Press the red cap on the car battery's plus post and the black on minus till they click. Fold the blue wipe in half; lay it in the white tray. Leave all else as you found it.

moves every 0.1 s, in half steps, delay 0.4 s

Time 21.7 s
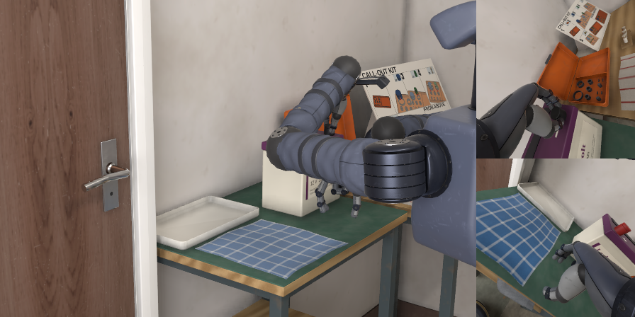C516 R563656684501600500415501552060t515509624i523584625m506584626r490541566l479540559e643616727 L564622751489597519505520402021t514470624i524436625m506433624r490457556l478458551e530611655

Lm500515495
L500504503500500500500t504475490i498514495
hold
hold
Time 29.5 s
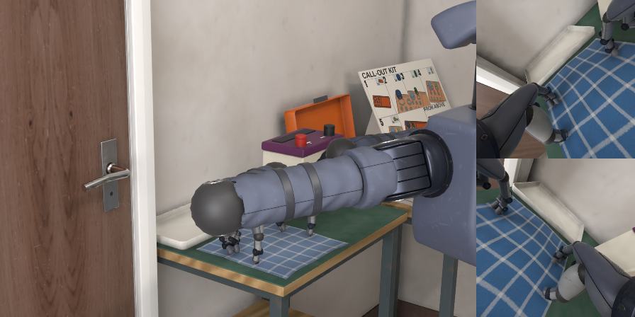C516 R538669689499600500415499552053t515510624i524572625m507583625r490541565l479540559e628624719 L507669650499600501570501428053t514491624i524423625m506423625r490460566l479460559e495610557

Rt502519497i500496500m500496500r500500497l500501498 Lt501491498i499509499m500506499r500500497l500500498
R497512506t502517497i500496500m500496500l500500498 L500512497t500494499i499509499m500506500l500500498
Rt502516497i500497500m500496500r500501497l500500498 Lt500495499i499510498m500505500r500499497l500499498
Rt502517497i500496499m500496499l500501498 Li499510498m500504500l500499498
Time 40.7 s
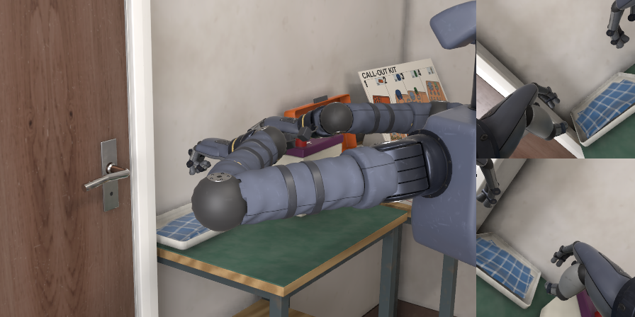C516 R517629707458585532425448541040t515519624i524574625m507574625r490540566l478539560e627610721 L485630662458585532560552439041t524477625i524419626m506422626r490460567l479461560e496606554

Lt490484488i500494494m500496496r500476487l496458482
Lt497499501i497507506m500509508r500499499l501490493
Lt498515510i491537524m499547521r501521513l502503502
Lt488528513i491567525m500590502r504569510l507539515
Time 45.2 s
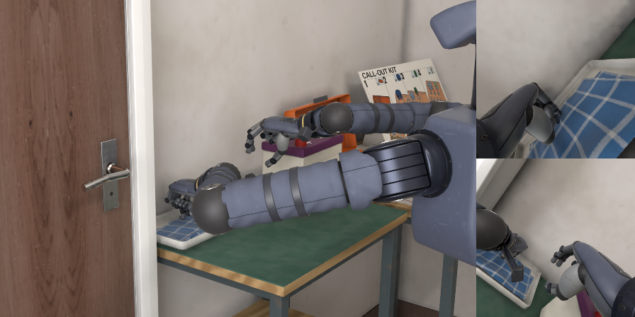C516 R517629707458585532425448541040t515519624i524574625m507574625r490540566l478539560e627610721 L470668707467591525552539424000t521456581i517452625m506457575r490460566l477461560e494624596

L507506507
L506504506
hold
hold
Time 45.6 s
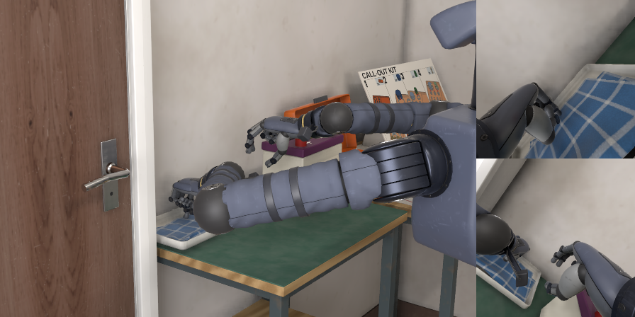C516 R517629707458585532425448541040t515519624i524574625m507574625r490540566l478539560e627610721 L472668709467591525552539424000t521456581i517452624m506457575r490460566l477461560e494625598

hold
Rt504502501i500504500m500501500
Rt528515499i501520500m500513503r500499505l500500501
Rt548536486i502541493m499540501r499507532l499500516
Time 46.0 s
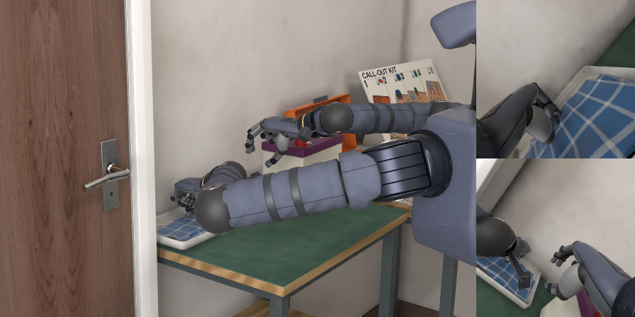C516 R517629707458585532425448541040t515519624i524574625m507574625r490540566l478539560e627610721 L473668710467591525552539424000t521456581i517452624m506457575r490460566l477461560e494625599

Rt547555469i502556478m498560489r494547553l493522540
Rt520563457i502545474m498559476r494592532l483566535
Rt492551462i501523483m498536478r494590500l482580507
Rt483529479i500508492m499516487l487553488
Rt491508496i498499502m500503497
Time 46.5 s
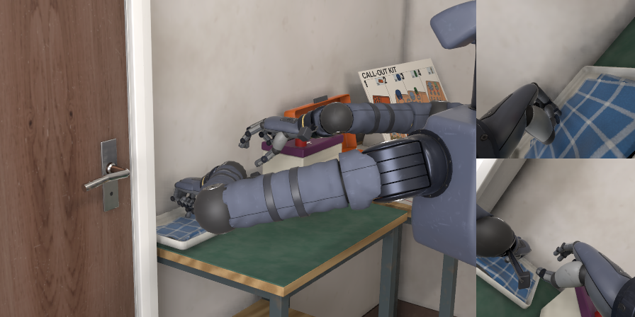C516 R517629707458585532425448541047t555543618i525606622m506603629r489541589l478538571e627610721 L473668710467591525552539424000t521456581i517452624m506457575r490460566l477461560e494625599

Rt498494506i493478518m499479515r500494504l499501499
Rt495479512i490445528m499431519r502455517l502484510
Rt484466511i493422520m501402486r505413497l511442508
Rt472457501i498437507m503422457r507417459l517426478 Li500501499
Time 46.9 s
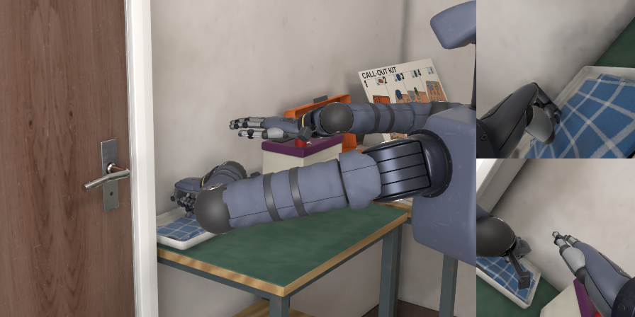C516 R517629707458585532425448541029t559602575i527640600m504651604r483638604l460616591e627610721 L473668710467591525552539424000t521456581i517452624m506457575r490460566l477461560e494625599

Rt472464494i500466498m502465457r506453447l513446462
Rt481477493i500488498m501493480l509482467 Li500502499
Rt490489496m500498493 Li501505498
Rt497497499m500500495r500500497l501500494 Li501507498
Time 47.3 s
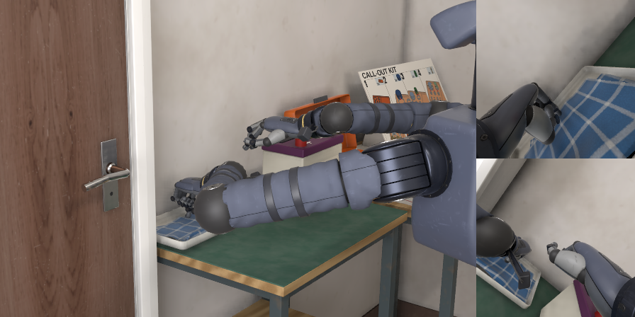C516 R517629707458585532425448541000t547576588i516573629m504560610r486566613l467574603e627610721 L473668710467591525552539424000t521456581i517452624m506457575r490460566l477461560e494625599

R494506506t498498499i501495499l500500496 L501500499i501507497
R483516514499502501500 L501492499i501506497
R467532523499504501500 L497482497i501504498
R451546536497506503500 L490474493501502501500i500499501
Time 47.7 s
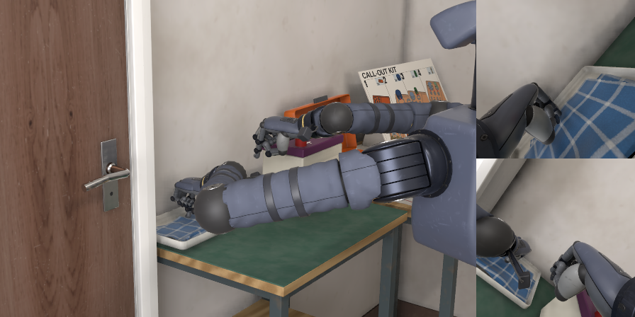C516 R517629707458585532425448541000t523546581i517553626m506543577r490540567l477539564e627610721 L473668710467591525552539424000t521456581i518454623m506457575r490460566l477461560e494625599

R441558542496508504500 L481478480i499495503
R437562547496508504500e460526469 L471488467501504504500i499495502
R437564547497508503500 L461496457500504506500i499496501
R438564545496508504500 L456500451503504506500
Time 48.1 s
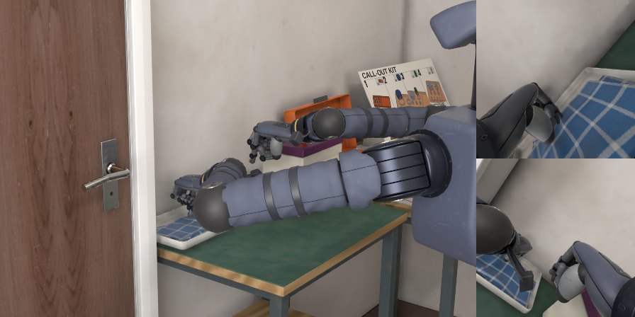C516 R512634711458585532426448543000t522544581i518547624m506544574r490540566l477539560e625612720 L473666710467591525552539424000t521456580i519460621m506457575r490460566l477461560e494625599

R448562538498506504500 L456500451503504506500
R461552529500504503500 L457500452501504504500
R473546521500504503500 L466502461501504504500
R481546515 L474508470501504504500e499490470
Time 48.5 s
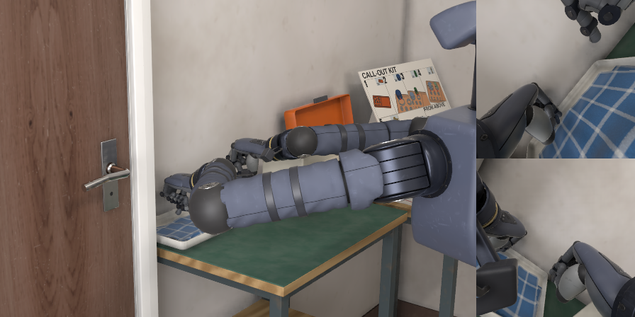C516 R498648721459585531430448549000t521544580i518547624m506544574r490540566l477539560e616618713 L466663702465590526548541423000t521456580i518455623m506457575r490460566l477461560e493622591

R484544512 L484514480
R487540510 L492516491
R491528505 L500514497
L501506501
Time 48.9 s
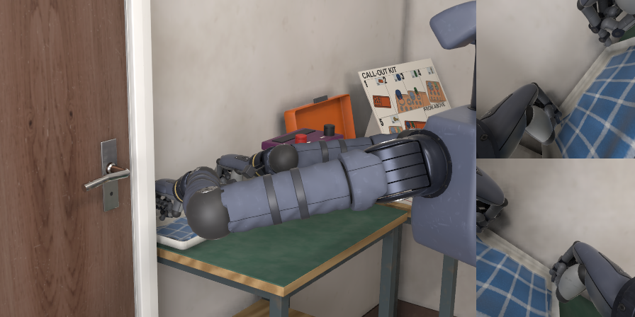C516 R490659727458585532433447552000t521544580i518547624m506544574r490540566l477539560e608624705 L458664693462588529544544422000t521456580i518455624m506457575r490460566l477461560e492621581

hold
hold
hold
R499502501 L497500503
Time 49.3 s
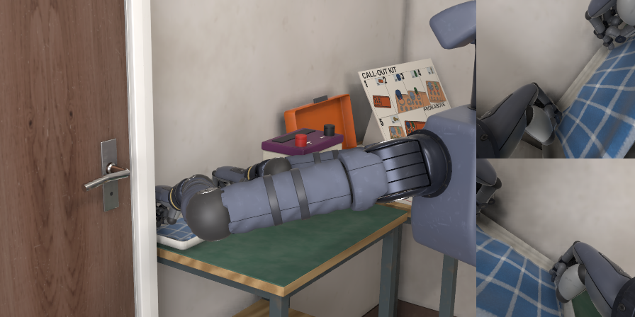C516 R488667728458585532433447552000t521544580i518547624m506544574r490540566l477539560e605627700 L456667691462588529544545422000t521456580i518455624m506457575r490460566l477461560e492621579

R496504507 L494502508
R496508507 L494504508
R498510504 L496506504
R500510500
R499506499
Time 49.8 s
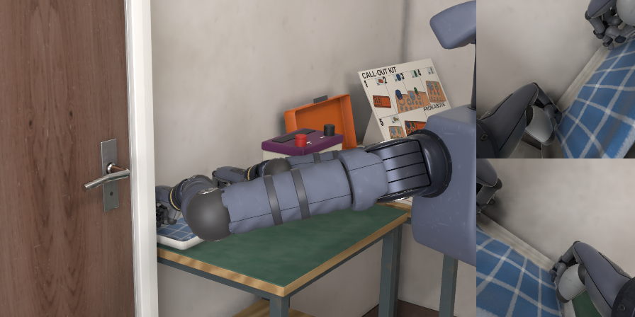C516 R488667729458585532433447552000t521544580i518547624m506544574r490540566l477539560e605627699 L456667691462588529544544422000t521456580i518455624m506457575r490460566l477461560e492621579

hold
Ri499501500
L500502500
Ri499502501 L497502497
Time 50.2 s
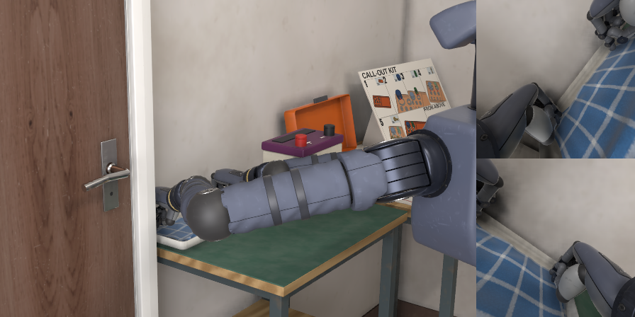C516 R487668730458585532433447552000t521544580i518547624m506544574r490540566l477539560e604628698 L455668692462588529544544422000t521456580i518455624m506457575r490460566l477461560e492621580

L496502493
L493502490
L492500488
L492500488
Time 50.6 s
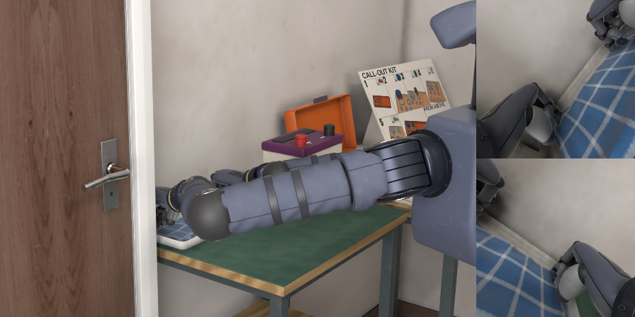C516 R487668729458585532433447552000t521544580i517547624m506544574r490540566l477539560e604628697 L455668692462588529543545422000t521456580i518455624m506457575r490460566l477461560e492622580

R501502501 L492502488i500497501
L492502488
R500504503 L492500488i499497501
R499502501i500499500 L493500490i499496501
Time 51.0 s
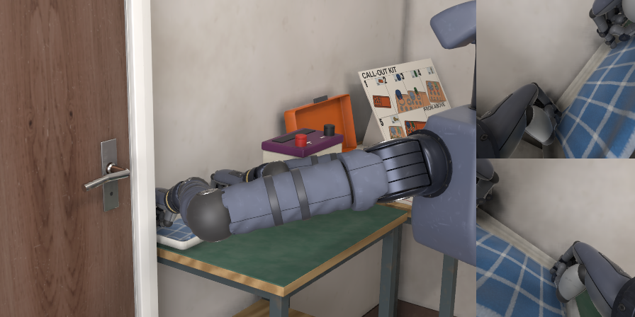C516 R487669729458585532433447552000t521544580i517549625m506544574r490540566l477539560e604628697 L453668690462588529544545422000t521456580i518455624m506457575r490460566l477461560e492621579

L495500491
L496500496i499496501
Ri500499500 L497502497i499495501
R500504500i500499500 Li500497501
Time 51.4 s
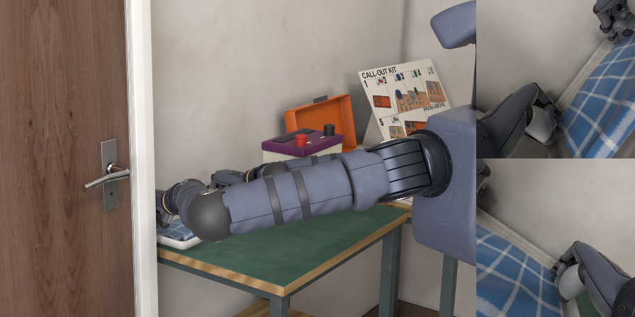C516 R487669729458585532433447552000t521544580i517549625m506544574r490540566l477539560e604628697 L452668688462588529543545422000t521456580i517453624m506457575r490460566l477461560e492621577

hold
Ri500498499
hold
R500494500 L501490501i499498500
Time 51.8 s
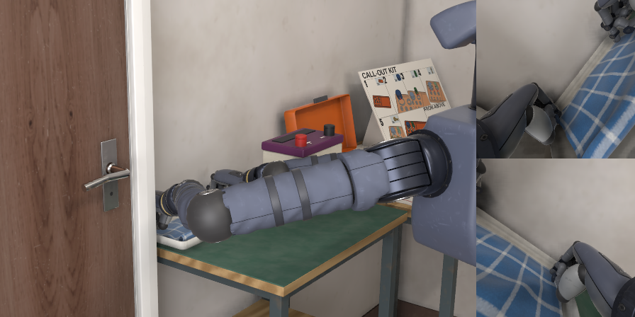C516 R487669729458585532433447552000t521544580i517549625m506544574r490540566l477539560e604628697 L451668686462588529544545422000t521456580i517452624m506457575r490460566l477461560e492620575

R503476500 L503472500
R509456495i500499500 L506454494i499498500
R516440488 L514442486i500498501
R530434477i500502501 L530434474i500498501
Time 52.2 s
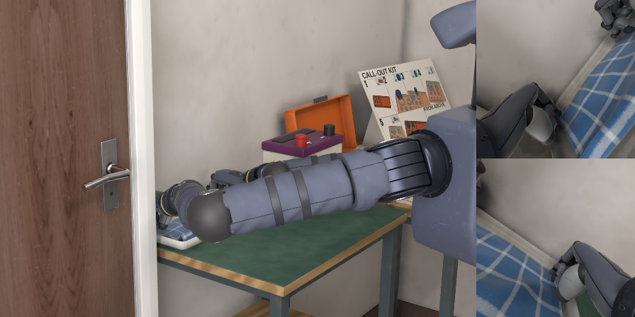C516 R487669729458585532433447552000t521544580i517547624m506544574r490540566l477539560e604628697 L451668686462588529544544422000t521456580i518452625m506457575r490460566l477461560e493620575

R548430463e545464556 L546432459
R562430455i500502501e548452559 L558432448i499500500
R571430449e548460551 L564430442i500501500
R569432448e543470539 L564430442
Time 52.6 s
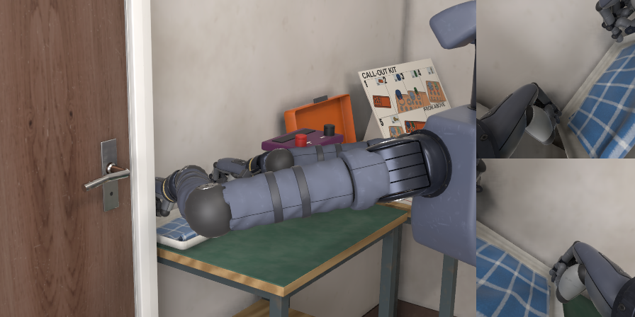C516 R490659728458585532433447552000t521544580i518546624m506544574r490540566l477539560e606626702 L453658685462588529544545422000t521456580i517453624m506457575r490460566l477461560e492617573

R565434449e535468531 L561436445
R553444457e526474522 L551446452
R539460468e521480516 L536460465
R522478482 L522478479
